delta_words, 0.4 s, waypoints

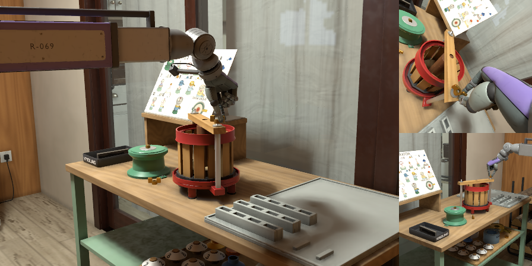R 57 205 1233, 16 98 -6, 37 -1 93, 0, tips 16 42 122, 16 64 122, 7 34 72, -8 28 65, -17 30 56. Base. Camera 456, 0 20 98, 100 2 0

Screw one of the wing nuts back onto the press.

R right 1 up 1 tipright 1 open 19t499479500i499514501m499501509r499501508l499502513 B500501500
